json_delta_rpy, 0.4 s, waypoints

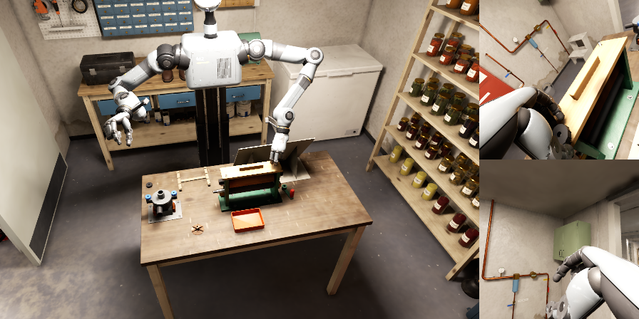R 592 -421 557, 81 14 -57, 52 -63 58, 19, tips 16 22 123, 26 70 125, 6 44 75, -13 40 67. L 474 234 252, -1 1 -100, -89 46 1, 41, tips 17 -18 124, 26 -75 124, 6 -76 125, -13 -40 67. Base. Camera 1579 -203 1288, -73 17 -66, 22 98 1

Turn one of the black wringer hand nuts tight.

{"right": {"position": {"x": 0.3, "y": -0.1, "z": -0.4}, "grip": 0.19, "thumb": {"thumb_x": 0.1, "thumb_y": 0.1, "thumb_z": 0.0}, "index": {"index_x": 0.1, "index_y": 0.0, "index_z": 0.0}, "middle": {"middle_x": 0.0, "middle_y": 0.1, "middle_z": 0.0}, "ring": {"ring_x": -0.2, "ring_y": 0.0, "ring_z": -0.7}}, "left": {"position": {"x": 1.1, "y": 1.1, "z": 0.0}, "rotation": {"roll": 0.0, "pitch": -0.4, "yaw": 46.2}, "thumb": {"thumb_x": 0.5, "thumb_y": -0.3, "thumb_z": 0.0}, "index": {"index_x": 0.0, "index_y": -0.3, "index_z": -0.4}, "middle": {"middle_x": 0.0, "middle_y": -0.4, "middle_z": 0.0}, "ring": {"ring_x": -0.1, "ring_y": 0.0, "ring_z": -0.5}}, "base": {"forward": 0.1, "left": 0.0, "turn_left": 0.0}}
